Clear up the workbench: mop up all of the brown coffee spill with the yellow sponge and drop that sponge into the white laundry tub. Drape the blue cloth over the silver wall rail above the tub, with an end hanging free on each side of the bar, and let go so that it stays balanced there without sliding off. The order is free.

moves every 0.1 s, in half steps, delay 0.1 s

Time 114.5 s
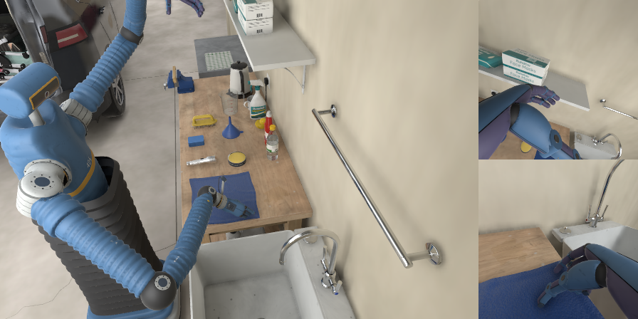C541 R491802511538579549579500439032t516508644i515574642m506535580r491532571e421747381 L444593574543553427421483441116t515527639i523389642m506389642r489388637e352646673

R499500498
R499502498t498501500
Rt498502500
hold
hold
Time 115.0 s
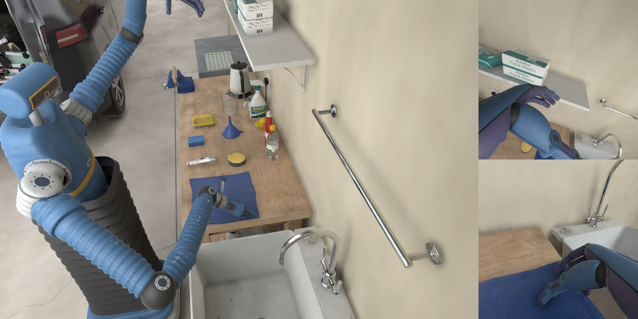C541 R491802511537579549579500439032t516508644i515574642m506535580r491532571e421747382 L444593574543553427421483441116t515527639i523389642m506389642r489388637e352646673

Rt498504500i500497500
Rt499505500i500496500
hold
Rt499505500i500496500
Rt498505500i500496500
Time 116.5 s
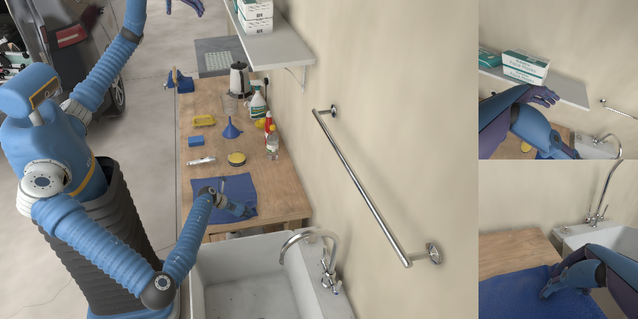C541 R491803511537579549579500439014t517519645i516559642m506535580r491532571e421747382 L444593574543553427421483441116t515527639i523389642m506389642r489388637e352646673

Rt497505500i499496500
Ri500495500
Rt498505500i500495500
Rt498505500i500495500
Ri500495500
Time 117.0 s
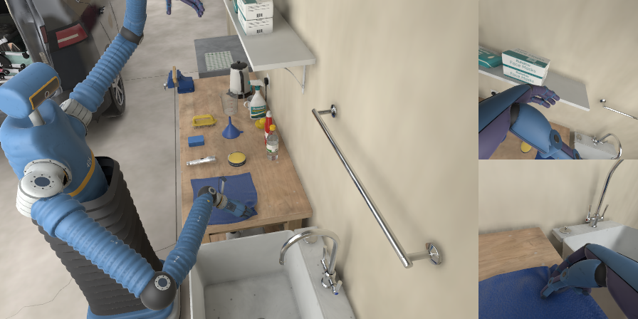C541 R491802511538579549579500439009t517521645i515553642m506535580r491532571e421747382 L444593574543553427421483441116t515527639i523389642m506389642r489389637e352646673

Rt498505500i500495500
Rt498505500i500495500
Ri500494500
Rt498505500i500494500
Ri500494500
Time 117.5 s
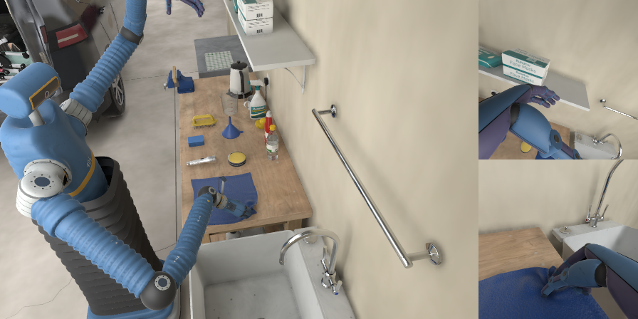C541 R491802511538579549579500439003t517522645i515545643m506535580r491532571e421747382 L444593574543553427421483441116t515527639i523389642m506389642r489388637e352646673

Rt498505500
hold
hold
Rt498505500
hold
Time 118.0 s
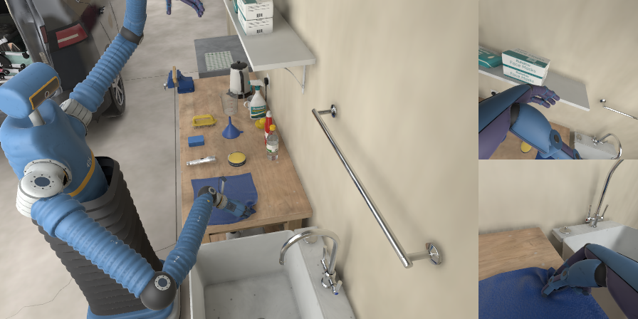C541 R492802511538579549579500439001t517523644i515543643m506535580r491532571e421747382 L444593574543553427421483441116t515527639i523389642m506389642r489389637e352646673

hold
Rt498501500
Rt499513500i503486493m500499498r500500498
Rt500528498i505474485m500500496r500500496
Rt501540494i507468477
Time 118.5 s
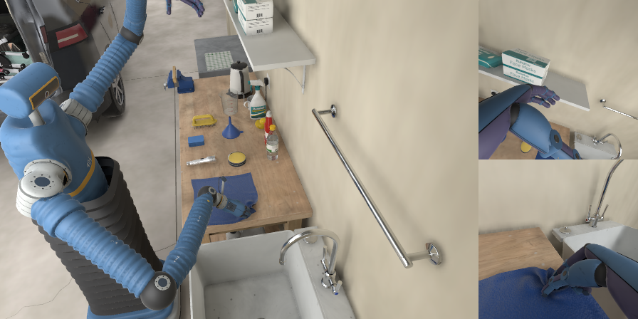C541 R491803511537579549579500439000t517525645i518536640m506536579r491532569e421747382 L444593574543553427421483441116t515527639i523389642m506389642r489388637e352646673

Rt501539494i505472480m501500496r500500496
Rt501539494m501500496r500501496
Rt501539494
Rm500500496r500501497
Rr500501497
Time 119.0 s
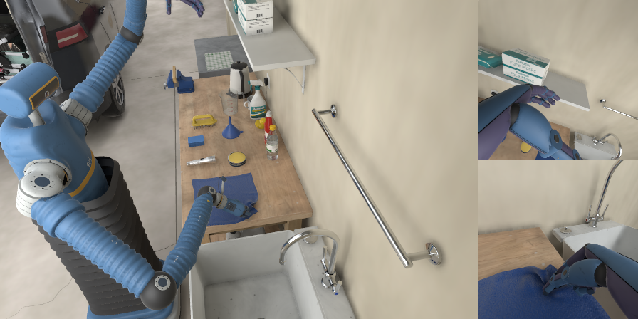C541 R491802511537579549579500439000t516527644i516537641m506536577r491533563e421747382 L444593574543553427421483441116t515527639i523389642m506389642r489388637e352646673

Rr500501497
R498498496m500500496r500501497
R496482500r500501497e506490504
R491460504r500501498e511480504
R487436509m501500496r499502498e513476504
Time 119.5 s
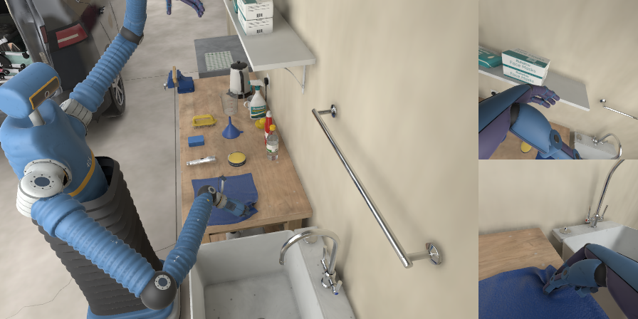C541 R491799512537579549579500439000t515528644i516538641m506537575r491534559e422745382 L444593574543553427421483441116t515527639i523389642m506389642r489389637e352646673

R482424509e513474504
R482420509e516470505
R483422511
R488436508i506475480
R491454504
